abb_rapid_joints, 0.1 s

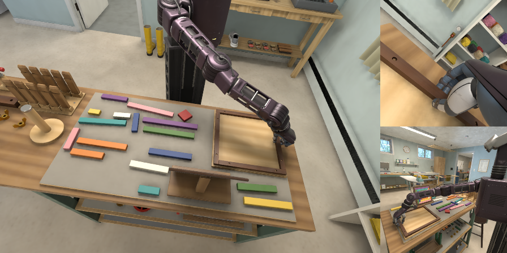R joints 77 -13 -94 27 106 -46 -34, 598 169 37, -2 1 -100, 43 90 0, 13, tips 13 26 104, 20 51 105, 5 51 105, -8 34 48, -18 34 44. Torso joints 649. Base. Camera 841 -367 665, -53 26 -81, 32 94 9
MoveAbsJ [76.8,-12.6,-93.7,26.5,106.3,-46.4,-34.5], vmax, fine, tool0;
g_MoveTo 12.9;
Set_thumb [12.8,25.9,104.3];
Set_index [20.2,51.4,105.4];
Set_middle [5.3,51.4,105.3];
Set_ring [-8.2,34.3,47.7];
Set_little [-18.1,34.4,43.6];
Set_torso [649.2];
Set_base [0.0,0.0,0.0];

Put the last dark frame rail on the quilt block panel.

MoveAbsJ [76.8,-12.7,-93.6,26.4,106.3,-46.5,-34.6], vmax, fine, tool0;
g_MoveTo 0.0;
Set_thumb [13.8,33.4,102.8];
Set_index [19.7,47.9,104.4];
Set_middle [5.4,47.9,104.3];
Set_ring [-8.2,34.4,47.5];
Set_little [-17.8,34.4,43.6];
Set_base [-0.1,0.0,0.0];
